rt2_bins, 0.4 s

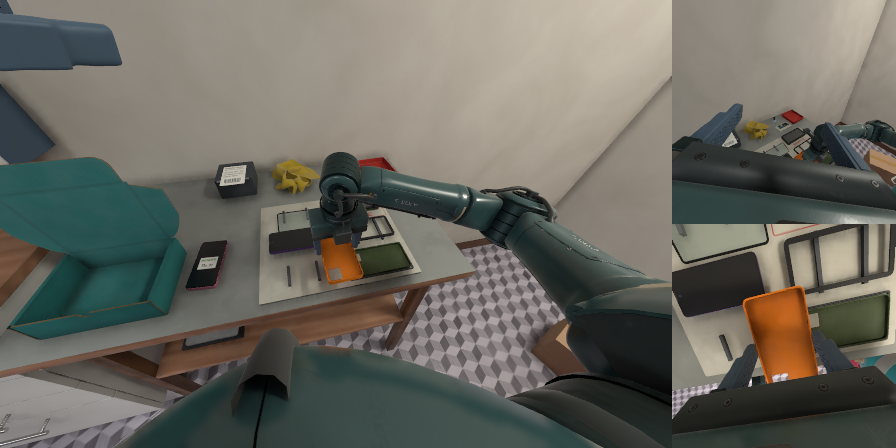R 435 -97 85, 15 -1 -99, 1 -100 1, 76. L 354 134 482, 78 -61 -14, -63 -75 -20, 110. Base. Head -13 45. Camera 109 -19 489, 69 -16 -70, -23 -97 0

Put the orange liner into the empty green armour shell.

0 127 100 127 126 129 27 84 128 128 128 128 128 128 0 128 128 128 128 128
